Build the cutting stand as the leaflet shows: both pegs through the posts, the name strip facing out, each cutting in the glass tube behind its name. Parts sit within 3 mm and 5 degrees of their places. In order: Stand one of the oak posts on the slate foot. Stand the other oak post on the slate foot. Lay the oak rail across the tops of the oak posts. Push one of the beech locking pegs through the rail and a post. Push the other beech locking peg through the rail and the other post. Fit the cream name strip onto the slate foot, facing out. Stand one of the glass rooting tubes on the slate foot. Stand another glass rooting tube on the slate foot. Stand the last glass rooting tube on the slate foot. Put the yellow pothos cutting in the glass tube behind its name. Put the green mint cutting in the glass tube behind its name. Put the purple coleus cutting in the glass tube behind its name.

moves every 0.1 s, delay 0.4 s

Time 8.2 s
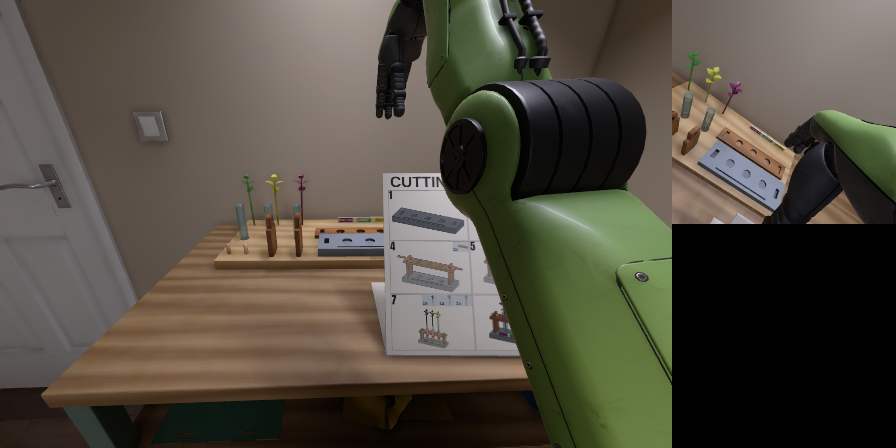C522 R522493363500600500497500600096t515488623i521606624m504606625r487607622e533503296 E499523

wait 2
Ri501500500r500489501
Ri502500500m501500500r500458494
Rm502500500r502436467
Rm502500500r503448447
Ri501500500r502476456
Rr501496478
Rr500499493
Rr500500495
R500498500e500498500
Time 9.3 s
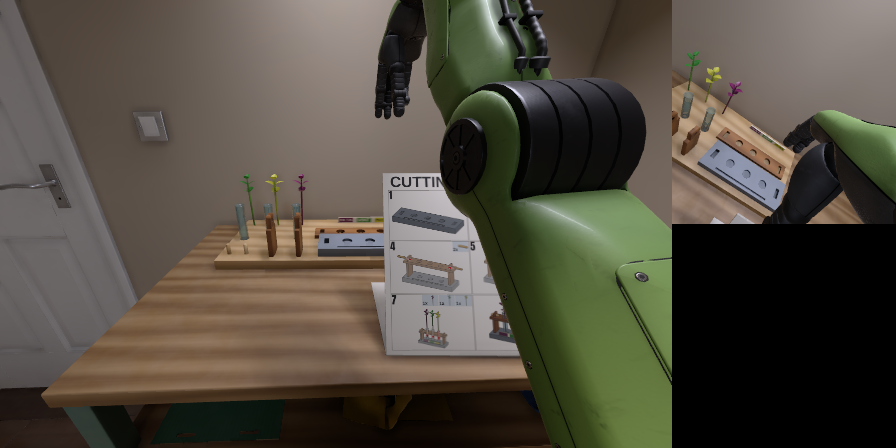C522 R522493363500600500497500600096t515488623i523606624m506606625r490540581e533503296 E499523

R500494500e500494500
R500488500e500488500
R500482500e500481499
R500476500e500472493
R500471500e500462484
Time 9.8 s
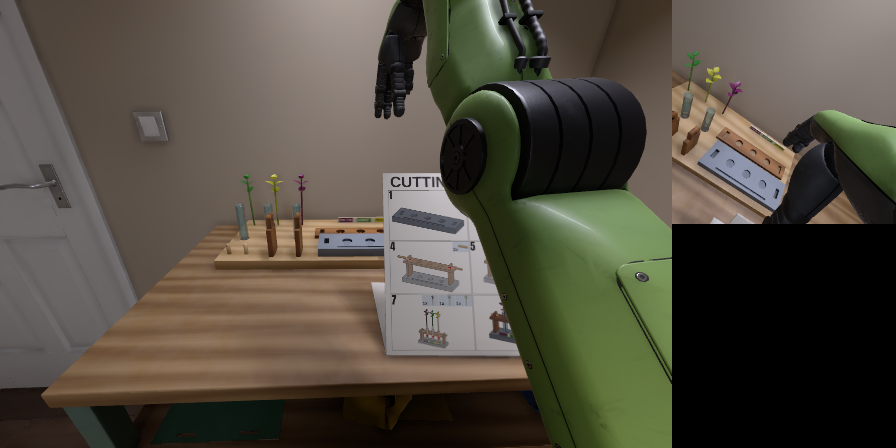C522 R523493363500600500497500600096t515488623i524605624m506606625r490540567e533502296 E499523

R499473500e500466488
R499475500e500473495
R500477502e500479501
R500476501e500476499
R500477500e500478500
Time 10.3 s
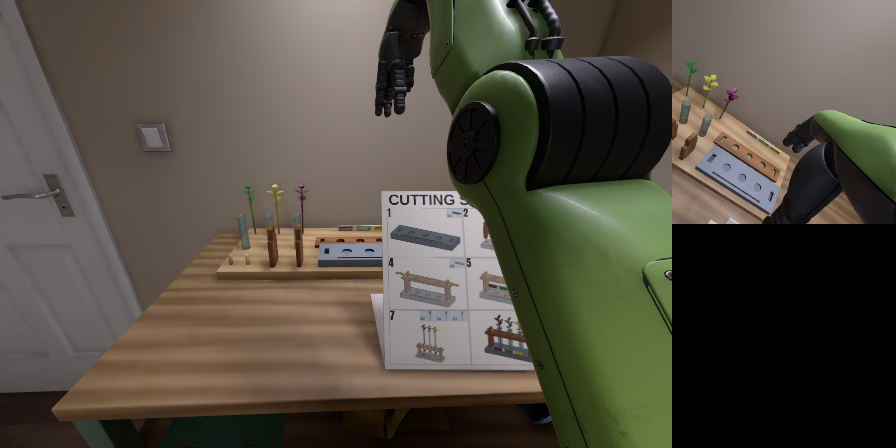C522 R523492362500600500498500600096t515488623i524605624m506606625r490540566e534497292 E499523

R499475499e500476498
R499477501e500478501
R500477501e500478501
R500476501e500476499
R500475500e500475498
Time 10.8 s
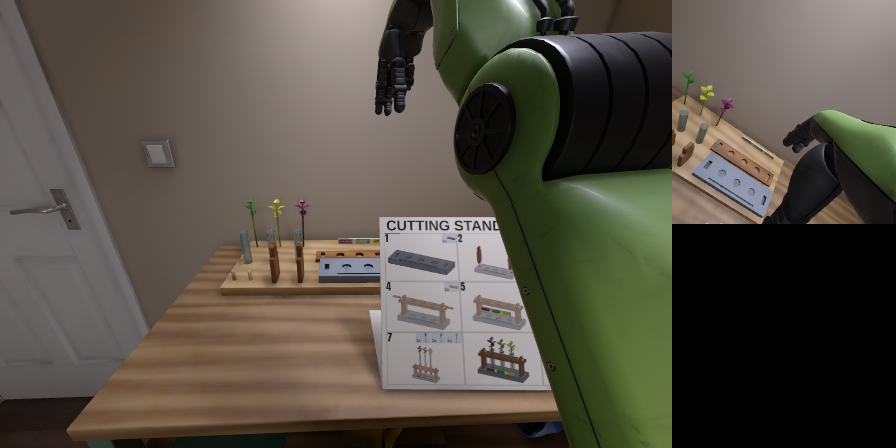C522 R523492363500600500498500600096t515488623i524605624m506606625r490540566e533497292 E499523

R500476499e500477500
R500479500e500482504
R500482501e500491512
R500487501e500498515
R500494501e500500509
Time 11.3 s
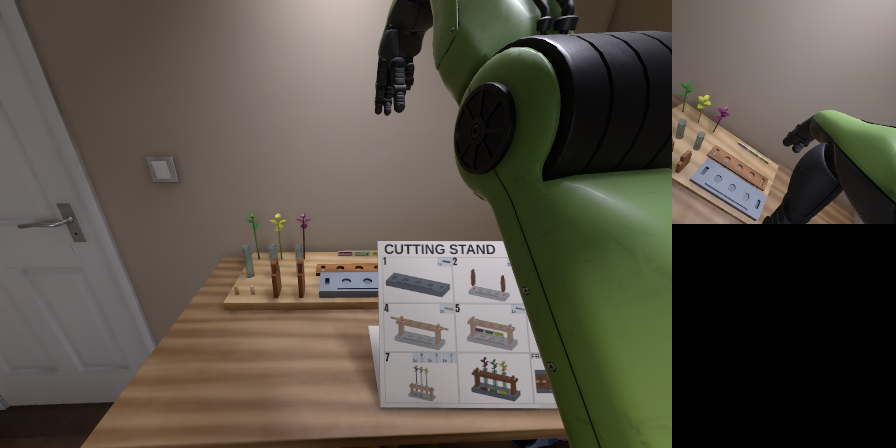C522 R523491363500600501498499600096t515488623i524605624m506606625r490540566e533497292 E499523

Re500500501
hold
hold
hold
R506499504502500500500t500502501i500497501m500498500
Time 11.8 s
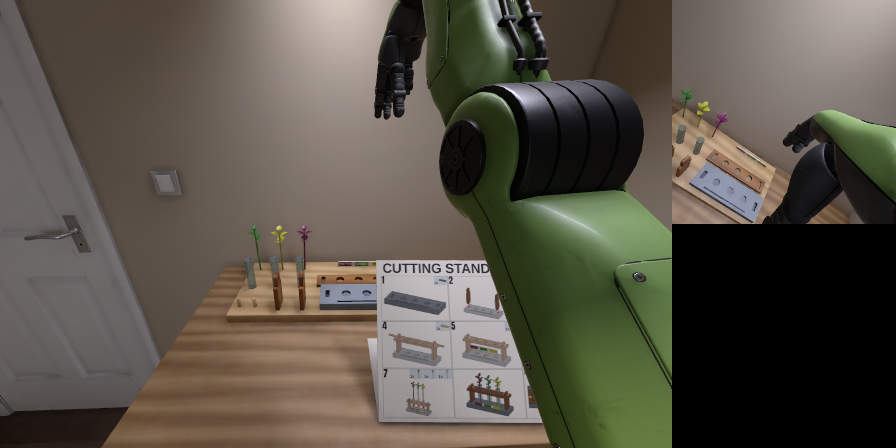C522 R522493363500600500497500600096t515488623i524605624m506606625r490540566e533503296 E499523

R514499508504500501500t500510501i500487501m500490500
R524502511505500501500t500511501i500485501m500488500
R533504513505501500500t500513501i500488500m500488500
R543506514507501500500t500512500i500490500m500488500
R551508514509502499500t500512500i500489500m500488500
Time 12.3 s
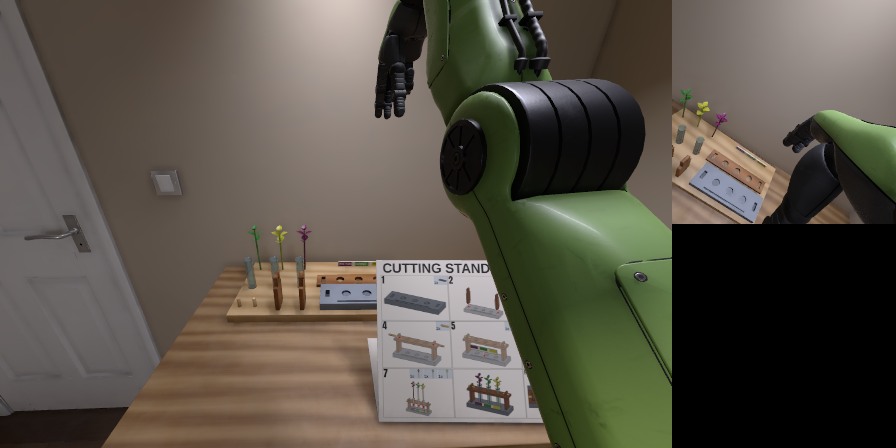C522 R524493364500600502497498600096t515489623i524604625m506605625r490540566e535504298 E499523

R556511511510503497500t500512500i500489500m500488500
R557514508510504496500t500512500i500489500m500488500
R555516504510505495500t500511500i500490500m500488500
R551517502510506494500t500509500i500494500m500495500
R544516500509507495500t500502500i500496500m500495500
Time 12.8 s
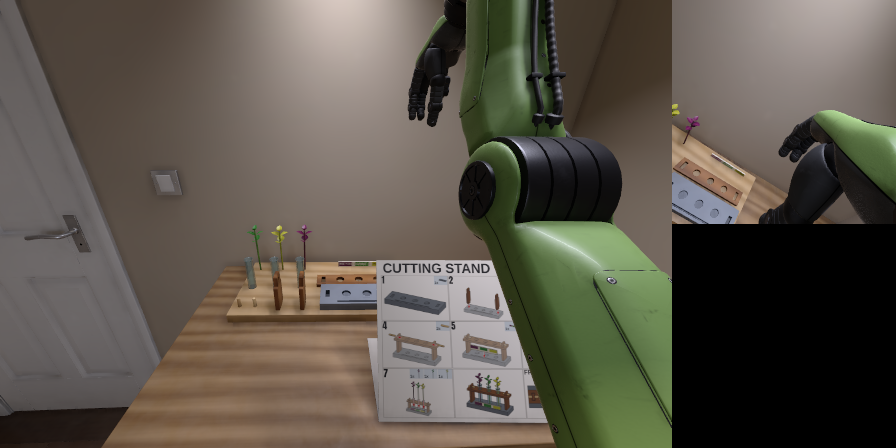C522 R545496371501599515500485599060t515508624i524582626m506585625r490540566e547517307 E499523

R537514499508507496500t500503500m500497500
R527510499506505496500t500502499i500497499
R517507499503503497500t500510498i500494499m500495499r500500498
R508504499501502499500t500501500i500501500m500499500r500500499
Ri500502500
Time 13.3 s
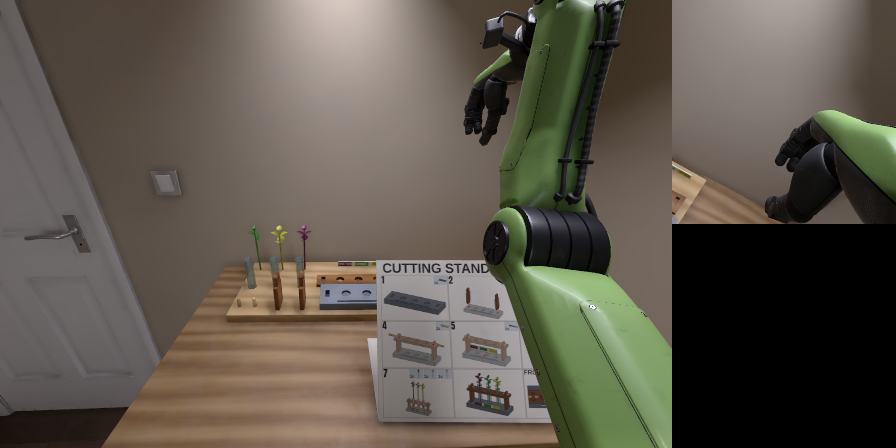C522 R572504373512594532508467594036t515521625i524571626m506573625r490540566e561535313 E499523

Rr500500501
Ri500501500
hold
B500500504
B500500512
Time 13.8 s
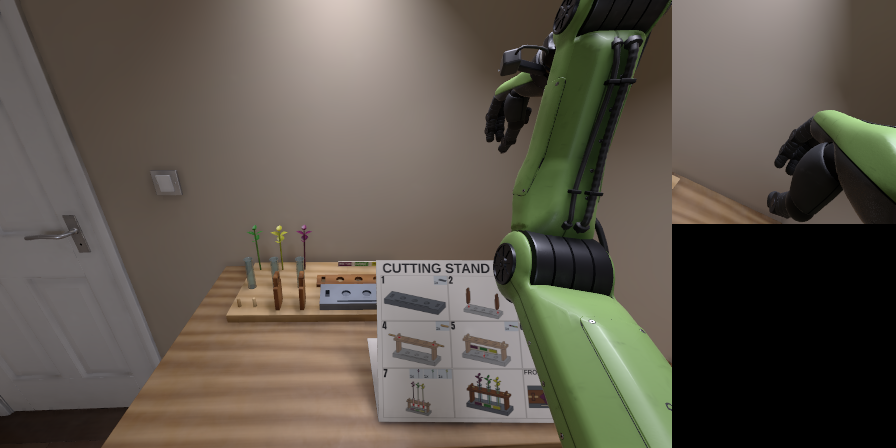C522 R578506373516592536511462592031t515524624i524570625m506570625r490540565e564539313 E499523

B500500521
B500500529
R498499501 B500500537
B500500545
B500500552
R498500500 B500500559
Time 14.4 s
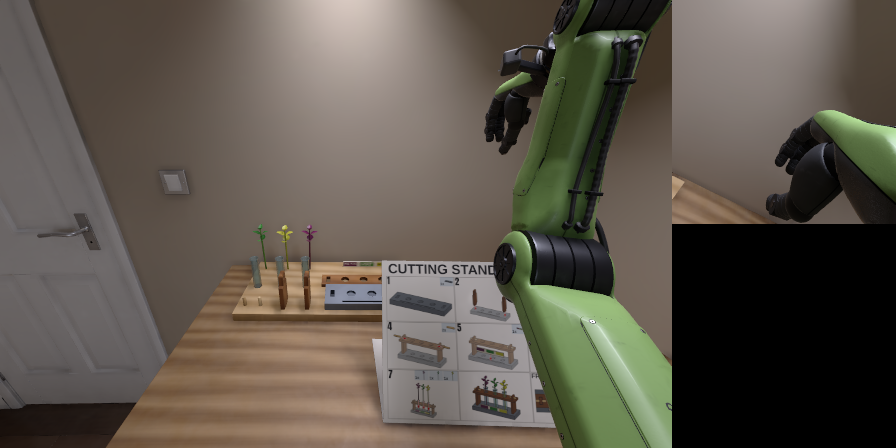C522 R578506373516592536511462592032t515523624i524570625m506570625r490540566e562539314 E499523

B500500565
B500500570
R499500500500500500500 B500500574
B500500578
B500500581
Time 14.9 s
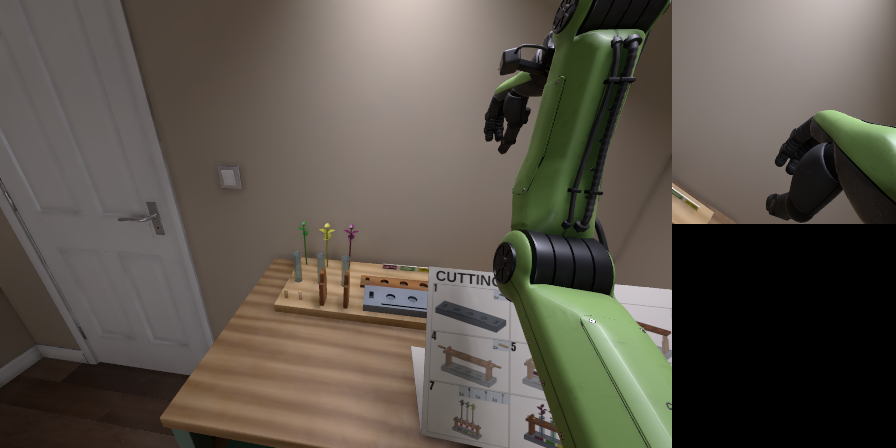C522 R578506373516592536511462592032t515523624i524570625m506570625r490540566e563539313 E499523

B500500584
R499500500 B500500585
B500500586
B500500585
B500500583
